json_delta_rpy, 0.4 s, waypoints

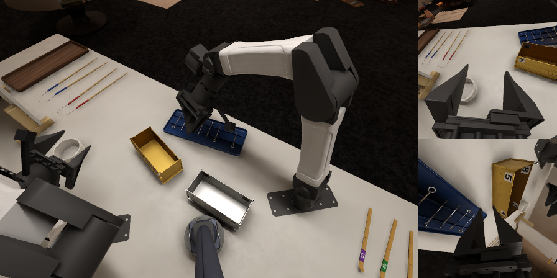R 300 -2 885, -16 60 -78, -55 60 58, 23. L 264 312 950, 84 -34 -43, -51 -78 -37, 75. Camera -75 -1 1394, 55 -8 -83, -15 -99 0

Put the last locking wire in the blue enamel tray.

{"right": {"position": {"x": -73.7, "y": 56.1, "z": 21.7}, "rotation": {"roll": 7.3, "pitch": -22.2, "yaw": 23.5}}, "left": {"position": {"x": 0.1, "y": -0.1, "z": 0.3}, "rotation": {"roll": 0.1, "pitch": 0.0, "yaw": -0.1}}}
